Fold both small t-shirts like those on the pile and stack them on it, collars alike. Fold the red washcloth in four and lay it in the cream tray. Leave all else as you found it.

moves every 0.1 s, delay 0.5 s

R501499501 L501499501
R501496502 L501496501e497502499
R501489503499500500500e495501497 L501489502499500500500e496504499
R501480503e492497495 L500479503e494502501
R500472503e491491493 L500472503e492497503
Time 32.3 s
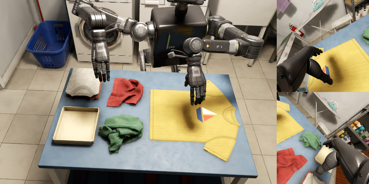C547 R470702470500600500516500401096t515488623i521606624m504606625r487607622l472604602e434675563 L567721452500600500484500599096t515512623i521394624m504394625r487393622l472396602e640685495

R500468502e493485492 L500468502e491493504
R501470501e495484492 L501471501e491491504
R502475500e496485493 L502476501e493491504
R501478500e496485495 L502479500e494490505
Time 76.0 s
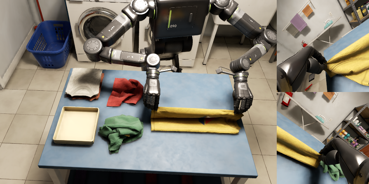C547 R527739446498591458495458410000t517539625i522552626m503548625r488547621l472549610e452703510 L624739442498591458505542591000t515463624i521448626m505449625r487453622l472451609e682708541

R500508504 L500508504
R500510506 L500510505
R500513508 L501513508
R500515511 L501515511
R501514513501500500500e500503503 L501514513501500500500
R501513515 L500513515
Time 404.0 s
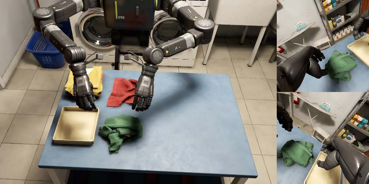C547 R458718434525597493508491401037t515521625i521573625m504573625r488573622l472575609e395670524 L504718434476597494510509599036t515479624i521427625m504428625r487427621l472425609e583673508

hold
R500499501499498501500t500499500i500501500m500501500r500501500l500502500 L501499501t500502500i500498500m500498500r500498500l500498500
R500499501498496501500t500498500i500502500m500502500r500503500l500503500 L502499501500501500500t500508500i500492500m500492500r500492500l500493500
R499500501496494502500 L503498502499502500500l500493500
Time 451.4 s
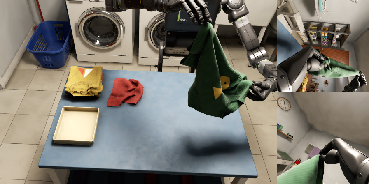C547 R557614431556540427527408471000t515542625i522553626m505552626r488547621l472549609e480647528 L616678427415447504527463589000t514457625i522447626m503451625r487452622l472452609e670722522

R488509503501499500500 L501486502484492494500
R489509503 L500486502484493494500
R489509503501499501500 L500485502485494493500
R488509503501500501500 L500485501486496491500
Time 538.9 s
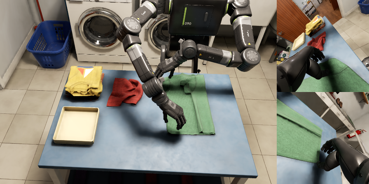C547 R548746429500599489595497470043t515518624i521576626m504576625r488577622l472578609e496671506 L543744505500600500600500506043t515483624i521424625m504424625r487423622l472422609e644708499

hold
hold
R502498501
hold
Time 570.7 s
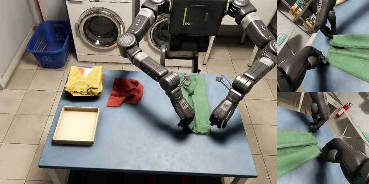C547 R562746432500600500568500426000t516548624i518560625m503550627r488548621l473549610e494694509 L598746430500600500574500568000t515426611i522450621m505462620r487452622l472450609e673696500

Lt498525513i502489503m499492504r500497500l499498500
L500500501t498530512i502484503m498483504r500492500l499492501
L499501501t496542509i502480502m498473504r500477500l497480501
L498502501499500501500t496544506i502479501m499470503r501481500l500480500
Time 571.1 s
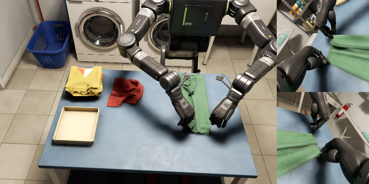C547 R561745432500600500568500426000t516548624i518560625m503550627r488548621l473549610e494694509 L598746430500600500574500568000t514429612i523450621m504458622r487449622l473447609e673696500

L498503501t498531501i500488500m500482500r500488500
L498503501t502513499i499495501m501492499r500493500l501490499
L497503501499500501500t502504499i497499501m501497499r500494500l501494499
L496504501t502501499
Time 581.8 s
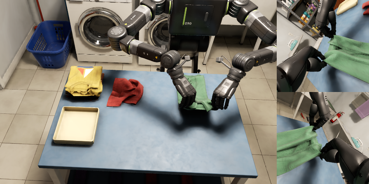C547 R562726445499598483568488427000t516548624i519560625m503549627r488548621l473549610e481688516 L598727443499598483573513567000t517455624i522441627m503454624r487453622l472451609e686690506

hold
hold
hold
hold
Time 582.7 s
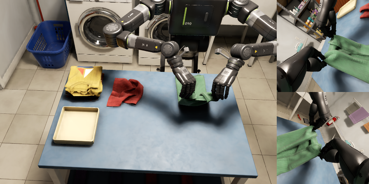C547 R562722452499597474567482429000t516548624i519560625m503549627r488548621l473549610e477686519 L599722451499597474573518565000t517455624i522441627m503454624r487453622l472451609e690689508

B449500500
B442500500
B438500500
B441500499
B446500499
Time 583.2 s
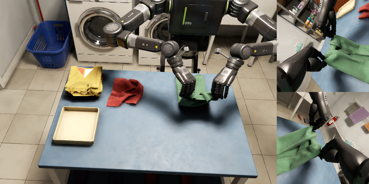C547 R563723457499597475568482428000t516548624i519560625m503549627r488548621l473549610e477686528 L599723455499597475573518566000t517455624i522441627m503454624r487453622l472451609e691689517

B456500500
B469500500
B484500500
hold
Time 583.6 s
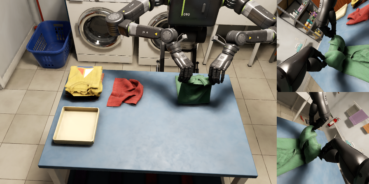C547 R564721484499597474568481429000t516548624i519560625m503549627r488548621l473549610e478686553 L600721482499597474573519565000t517455624i522441627m503454624r487453622l472451609e692689542

hold
hold
hold
hold
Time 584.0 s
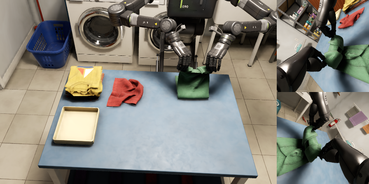C547 R564721502499596474567481429000t516548624i519560625m503549627r488548621l473549610e479687568 L601721500499597474573519565000t517455624i522441627m503454624r487453622l472451609e692689556

L501497504
hold
hold
hold
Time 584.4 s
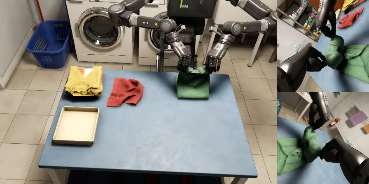C547 R564722499499597475567482428000t516548624i519560625m503549627r488548621l473549610e479687567 L601722498499597475573518565000t517455624i522441627m503454624r487453622l472451609e692689556

hold
hold
R500498501498500500500 L500499502498500500500
R500499501496500500500 L500499501496500500500
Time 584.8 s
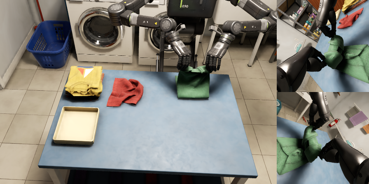C547 R564722500499597474567482428000t516548624i519560625m503549627r488548621l473549610e479686567 L601722499499597474573518565000t517455624i522441627m503454624r487453622l472451609e692689556

R500500501493500500500 L500500501493500500500
R500500501491500501500 L500500501491500500500
R500500501489500501500 L500500501489500500500
R500500501487500501500 L500500501487500500500
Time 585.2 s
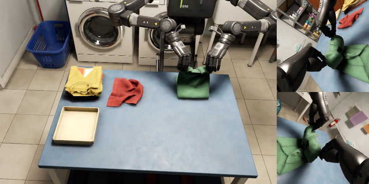C547 R564722500499597474567482428000t516548624i519560625m503549627r488548621l473549610e479687567 L601722499499597474573518565000t517455624i522441627m503454624r487453622l472451609e692689556

R500502502486500500500 L500501502486500501500t505457472
R499502502486500500500 L500501502486500501500
R499502502486500501500 L500502502486500501500
R500502502485500501500 L500503502485500500500m503510494
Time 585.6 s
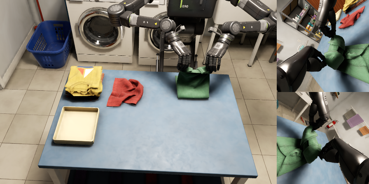C547 R564722500498594465568475431000t516548624i519560625m503549626r488548621l473549610e478689569 L601722498498594465573525563000t517455624i522441627m503454624r487453622l472451609e693691558

R500503502485500501500 L500503503485500500500
R500503502485500500500 L500503503485500500500
R500503503486500501500 L500503503486500500500
R500503503486500501500 L500503503486500500500
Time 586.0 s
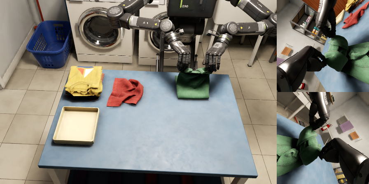C547 R564722500498586449568464436000t516548624i519560625m503549626r488548621l473549610e476695572 L601722498498586449573536558000t517455624i522441627m503454624r487453622l472451609e695697561

R500504503486500502500e500517510 L501503502485501500500e502517511
R500505503485499502500e500517511 L501504502485501499500
R500505503485499502500 L501506503485501499500
R500506503485499502500 L500506504486500499500
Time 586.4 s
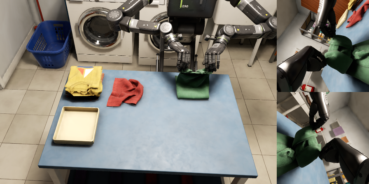C547 R564723499497573431568451446000t516548624i519560625m503549626r488548621l473549610e476702576 L601724498497573431573548548000t517454624i522440627m503454624r487453622l472451609e696705564

R500506504486499502500 L500506504486501499500
R500507504486499502500 L501506504485501499500
R500507504485499502500 L501508505485501499500
R500508505485500502500 L501509505485500500500
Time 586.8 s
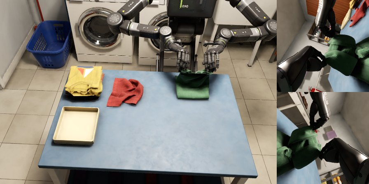C547 R564725500496558419570444456000t516548624i519560625m503549626r488548621l473549610e476709580 L601725498497558419574556537000t517454624i523440627m503454624r487453622l472451609e696711569

R500509505485500502500 L500509505485501499500e497518514
R500510506486499503500 L500511505486501498500e497515513
R500513507486499504500 L501512507486501497500e497513512
R500514508486499504500 L501515509486500497500
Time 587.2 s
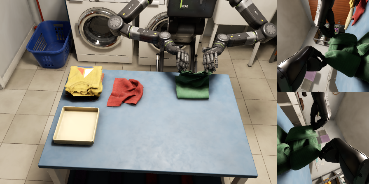C547 R564727501496544410572439467000t516548624i519560625m503549626r488548621l473549610e477718586 L601727499496544410575561527000t517454624i523440627m503454624r487453622l472451609e696720575

R500515509488500504500 L501515509487500497500
R500513509490500504500 L500513509489501497500
R500510507492500503500 L500510507492501498500
R500507505494499502500 L500507505495500498500
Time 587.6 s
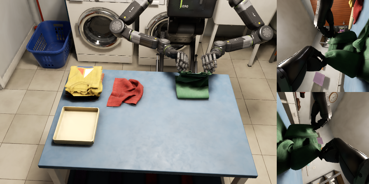C547 R564731502496524403575437481000t516548624i519560625m503549626r488548621l473549610e479725592 L601731501496524403576564512000t517454624i523440627m503454624r487453622l472451609e695726581

R500503503 L501504502497500499500
R500501501
hold
hold
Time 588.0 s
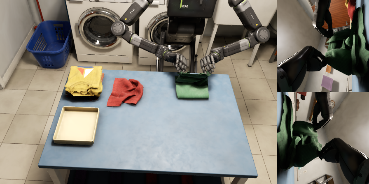C547 R564736505495511401578438489000t516548624i519560625m503549626r488548621l473549610e480729595 L601736504496511401578562503000t517454624i523440627m503454624r487453622l472451609e694730584

L500499501
R500498500 L500498500
R500496498 L500496498
R500492496 L500492496
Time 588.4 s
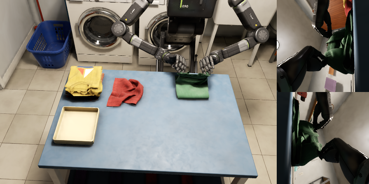C547 R564737506496507400579439492000t516548624i519560625m503549626r488548621l473549610e480729596 L601737505495507400579561501000t517453624i523439627m503454624r487453622l472451609e694730584

R499489494 L499489494501500500500
R499486492501500500500 L499486492
R499484489502500500500e498492492 L499483489502500500500
R499481487e498491490 L500481487
R499481487501500500500e499492490 L500481487502500500500
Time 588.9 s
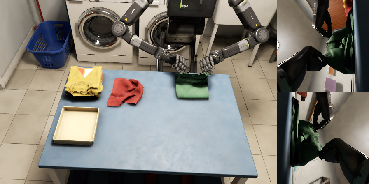C547 R564735505496507400579439492000t516548624i519560625m503549626r488548621l473549610e480729595 L601735504495507400579561501000t517453624i523439627m503454624r487453622l472451609e694730584

R499482487502500500500e500493491 L500482486502500500500
R500482486503500500500e500492490 L499482486502500500500
R500482486503500499500e500491489 L499482486503500500500
R499483485503500500500 L500483486503500500500
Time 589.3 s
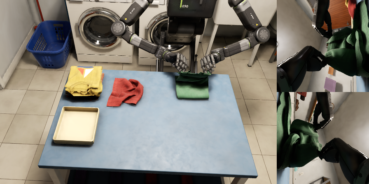C547 R564729501496509401579439491000t516548624i519560625m503549626r488548621l473549610e480726592 L601729499495509401579561502000t517453624i523439627m503454624r487453622l472451609e693728581

R499484486503500500500 L500483486503500500500
R499485487503500500500 L500486487503500500500
R500489491 L499489490
R500492493502500500500 L500492493502500500500
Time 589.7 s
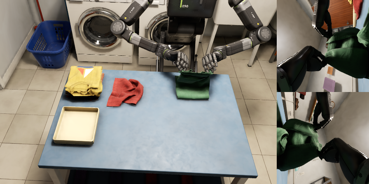C547 R564723495496513401578439489000t516548624i519560625m503549626r488548621l473549610e480723588 L600723493496513401579561504000t517453624i523439627m503454624r487453622l472451609e693725577

R500494496 L500495496
hold
hold
hold
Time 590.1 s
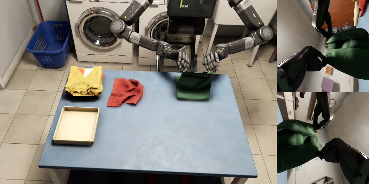C547 R563719490496516401578439487000t516548624i519560625m503549626r488548621l473549610e480720584 L600719489495516401579561506000t517453624i523439627m503454624r487453622l472451609e692722574

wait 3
R500501503 L501500503
R500503506499500500500 L501502504499500500500
R500505510498500500500 L501504507498500500500
R501506512497500500500 L500506509497500500500
R501509515497500500500 L500509512497500500500
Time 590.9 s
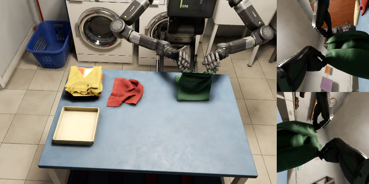C547 R563717489496517402578439486000t516548624i519560625m503549626r488548621l473549610e480719583 L600718487495517402579561507000t517453624i523439627m503454624r487453622l472451609e692721573

R501511517496500500500 L501511514496500500500
R500512518496500501500 L501512516496500499500
R500512519496500501500 L501513517496500499500e503506509
R501513518497500502500 L501513517497500498500
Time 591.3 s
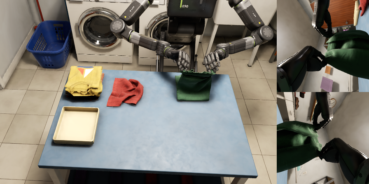C547 R563719492496515401578439487000t516548624i519560625m503549626r488548621l473549610e480721586 L600719489495515401579561506000t517453624i523439627m503454624r487453622l472451609e692723574

R501514518497500502500 L501513517497500498500
R500513517496500502500e498503509 L501513518496500498500
R500514517496500502500e498503508 L501514518496500499500
R500514516497500502500 L501515517497500499500
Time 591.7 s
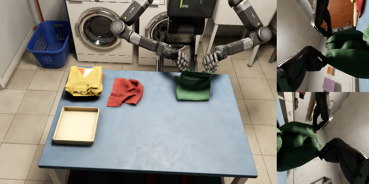C547 R563723498496511401579439490000t516548624i519560625m503549626r488548621l473549610e479725591 L601724494495511401579561503000t517453624i523439627m503454624r487453622l472451609e693726579

R500516516497500502500 L501515515497500498500
R500515515497500502500 L501516515497500498500
R500517515497500502500 L501516515497500498500
R501516514498500502500 L501517515497500498500
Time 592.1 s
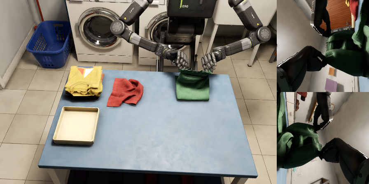C547 R564729505496506400580441493000t516548624i519560625m503549626r488548621l473549610e479726594 L601730502495506400581559500000t517453624i523439627m503454624r487453622l472451609e694728582

R501517514498500502500 L501517513
R501517513499500502500 L501518513499500498500
R500517513499500502500 L501516512499499498500
R500514511500500502500 L501515511
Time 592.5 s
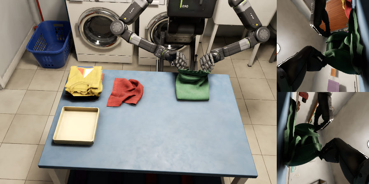C547 R564736511496502400582443495000t516548624i519560625m503549626r488548621l473549610e478728598 L601736508495502400582557497000t517453624i523439627m503454624r487453622l472451609e695730586

R500513509500500502500 L500513509500500498500
R500510506 L501509506
R500507504500500501500 L501507504
R500503502 L501504503500500499500
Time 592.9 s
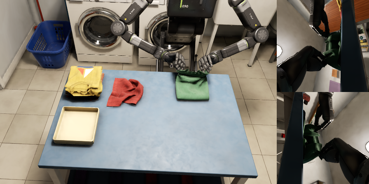C547 R564742516496500400583445496000t516548624i519560625m503549626r488548621l473549610e479730601 L602742512495500400583555496000t517453624i523439627m503454624r487453622l472451609e695732589

hold
hold
hold
hold
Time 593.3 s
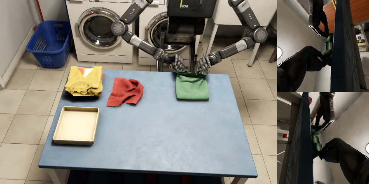C547 R564746519496500400584447497000t516548624i519560625m503549626r488548621l473549610e479731602 L602746515496500400584553496000t518453624i523439627m503454624r487453622l472451609e695733590

hold
L500499499
R500500499 L500500499
L500500499
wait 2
R500500501
